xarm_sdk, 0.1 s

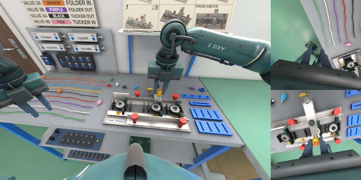R 407 -99 148, 0 0 -100, -9 -100 0, 23. L 317 325 141, 0 0 -100, 71 -70 0, 29. Base. Head 0 41. Camera 114 0 411, 75 0 -66, 0 -100 0
right.set_servo_cartesian([407.0, -98.8, 148.4, -179.8, 0.2, -5.1])
right.set_gripper_position(175)
left.set_servo_cartesian([317.3, 324.6, 140.7, 180.0, 0.1, 45.2])
left.set_gripper_position(221)
base.move(0.0, 0.0, 0.0)
head.move(0.0, 41.2)

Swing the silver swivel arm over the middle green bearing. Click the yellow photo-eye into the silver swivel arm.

right.set_servo_cartesian([407.1, -97.8, 136.4, -179.8, 0.4, -5.1])
right.set_gripper_position(0)
left.set_servo_cartesian([317.2, 324.6, 140.7, 180.0, 0.1, 45.2])
base.move(0.0, 0.2, 0.0)
